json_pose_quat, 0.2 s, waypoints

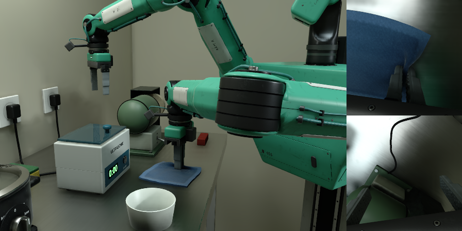R 491 -518 204, 0 0 -100, 0 -100 0, 110. L 366 -203 15, 0 0 -100, -81 -59 0, 7. Camera 820 517 351, -50 -84 -22, -86 51 1
{"right": {"position": [0.491, -0.518, 0.204], "rotation": [0.001, -1.000, 0.000, 0.001], "gripper": 0.110}, "left": {"position": [0.366, -0.203, 0.015], "rotation": [0.000, -0.890, 0.455, -0.002], "gripper": 0.007}}

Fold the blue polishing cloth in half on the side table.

{"right": {"rotation": [0.000, -1.000, 0.000, 0.001]}, "left": {"position": [0.370, -0.200, 0.013], "rotation": [0.000, -0.891, 0.455, -0.001], "gripper": 0.006}}
